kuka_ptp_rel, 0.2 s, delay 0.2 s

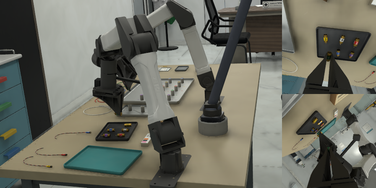R joints 14 16 102 58 20 -54, 335 -76 930, -21 92 -33, -87 -2 50, 5. L joints 42 25 85 63 94 45, 333 30 869, 15 -3 -99, -4 100 -3, 11. Camera -271 1294 1333, 36 -89 -28, -93 -35 -9

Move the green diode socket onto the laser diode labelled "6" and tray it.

R: PTP_REL {A1 -1.52, A2 0.21, A3 -0.41, A4 5.60, A5 0.00, A6 -8.68}
R: GRIP(0.0)
L: PTP_REL {A1 -1.09, A2 4.69, A3 -3.36, A4 1.08, A5 -0.98, A6 0.77}
L: GRIP(0.7)
